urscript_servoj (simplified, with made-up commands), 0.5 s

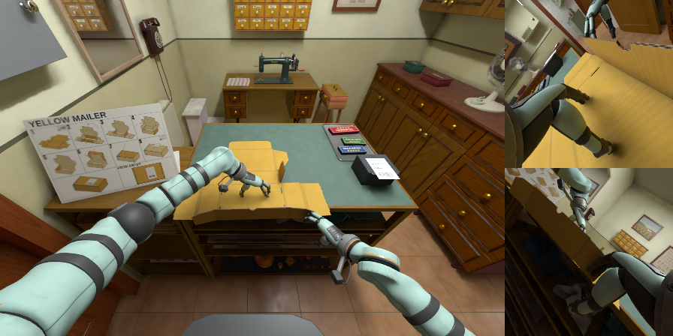R joints -7 42 -20 127 30 -39 33, 389 -191 14, 37 27 -89, 84 32 44, 63, tips 13 1 105, 18 77 105, 3 77 105. L joints 60 18 -46 58 103 -76 -33, 535 -10 13, 1 -3 -100, -4 100 -3, 81, tips 12 7 102, 18 -88 105, 3 -90 106. Torso joints 294. Base. Head 0 40. Camera 113 -1 566, 72 0 -70, 0 -100 0
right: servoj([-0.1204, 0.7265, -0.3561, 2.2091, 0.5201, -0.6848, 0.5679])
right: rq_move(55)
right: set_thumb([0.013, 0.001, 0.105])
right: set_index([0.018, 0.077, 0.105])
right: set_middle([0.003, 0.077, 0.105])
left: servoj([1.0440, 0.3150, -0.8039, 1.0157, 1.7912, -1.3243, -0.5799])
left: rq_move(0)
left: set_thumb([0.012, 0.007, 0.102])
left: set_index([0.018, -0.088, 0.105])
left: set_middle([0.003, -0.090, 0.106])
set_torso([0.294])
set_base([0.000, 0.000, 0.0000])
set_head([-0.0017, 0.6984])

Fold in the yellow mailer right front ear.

right: servoj([0.2413, 0.7192, -0.4373, 2.0631, 0.8290, -1.0879, 0.8130])
right: set_index([0.018, 0.078, 0.105])
right: set_middle([0.003, 0.078, 0.105])
left: servoj([1.0347, 0.3072, -0.8069, 0.9970, 1.7858, -1.3178, -0.5945])
left: rq_move(37)
left: set_thumb([0.017, 0.006, 0.102])
left: set_index([0.018, -0.089, 0.104])
left: set_middle([0.004, -0.083, 0.107])
set_base([0.000, 0.000, 0.0001])
set_head([0.0004, 0.6972])
